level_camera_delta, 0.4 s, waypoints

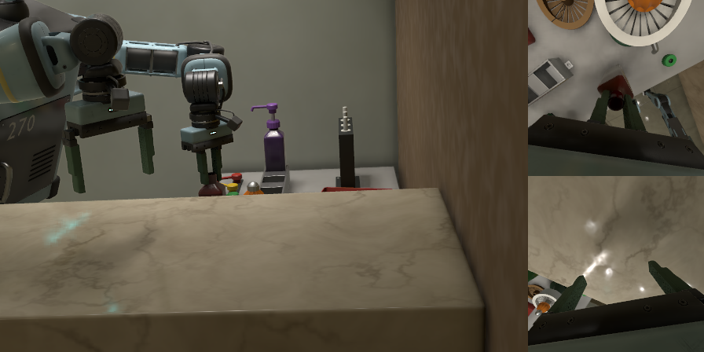R -254 346 1201, 0 100 1, -77 0 -64, 110. L -156 530 1768, 0 100 0, -76 0 -64, 25. Base. Camera 705, -2 29 96, 100 7 0

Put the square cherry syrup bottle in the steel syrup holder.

R500500500 L502476504500505500494
